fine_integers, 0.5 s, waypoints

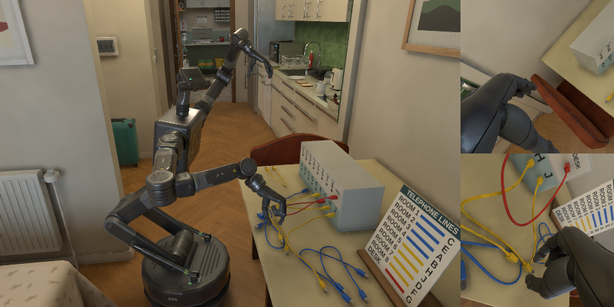R 512 -440 872, 7 -42 -91, 99 15 1, 11, tips 15 28 124, 15 65 125, 7 44 74, -10 40 66, -22 39 59. L 399 298 1266, 0 0 -100, -100 0 0, 96, tips 15 12 123, 21 -106 124, 4 -106 125, -13 -107 122, -28 -104 102. Base. Camera 503 -1387 1557, -14 90 -40, 99 15 -2
51209,-44021,87158,18143,21040,-3975,1146,1538,2808,12400,1526,6541,12527,658,4366,7446,-955,3979,6607,-2165,3931,5914,39863,29764,126628,22206,-22204,-21,9600,1504,1201,12308,2109,-10566,12423,398,-10619,12530,-1253,-10690,12154,-2813,-10438,10221,0,0,0

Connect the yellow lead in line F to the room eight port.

51717,-43897,86202,17421,20577,-4705,293,1537,3608,12200,1626,5641,12327,658,4366,7246,-955,4079,6407,-2065,3931,5814,39832,29750,126638,22194,-22194,-23,9600,1504,1200,12308,2109,-10565,12424,398,-10619,12530,-1253,-10691,12154,-2813,-10438,10221,-2,3,-3
